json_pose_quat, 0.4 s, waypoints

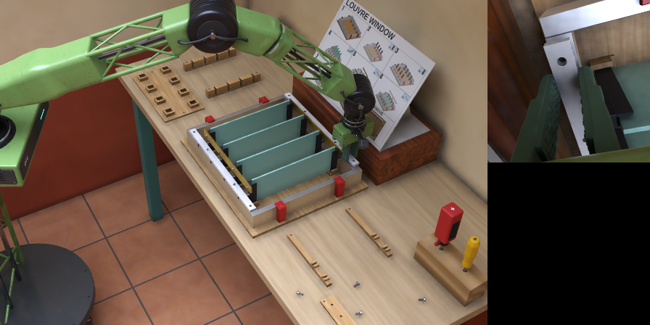R 1099 65 61, 0 0 -100, -87 -50 0, 19. Base. Camera 809 -1462 1493, -1 73 -69, 100 1 -1
{"arm": {"position": [1.099, 0.065, 0.061], "rotation": [0.002, -0.866, 0.499, 0.000], "gripper": 0.019}, "base": [0.000, 0.000, 0.000]}

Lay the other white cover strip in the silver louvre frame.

{"arm": {"position": [1.099, 0.065, 0.054], "rotation": [0.004, -0.866, 0.499, 0.001], "gripper": 0.000}}
